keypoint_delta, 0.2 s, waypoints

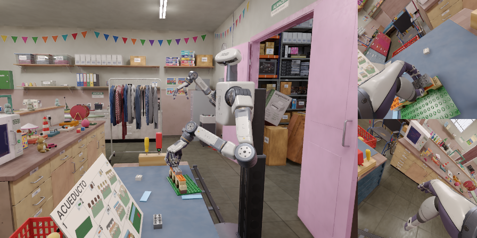R 19 70 1882, 0 100 0, -100 0 -7, 96, tips 15 -12 123, 21 106 124, 4 106 125, -13 107 122, -28 104 102. L -27 408 1170, -1 100 0, 96 1 29, 26, tips 15 -26 124, 24 -67 125, 6 -68 125, -10 -42 56, -22 -42 51. Base. Camera 522, 0 13 99, 100 0 0

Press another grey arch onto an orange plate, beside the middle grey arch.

L501502497485500497514500505t502480494i499510497m500510496r500500500l501501501 B500500500
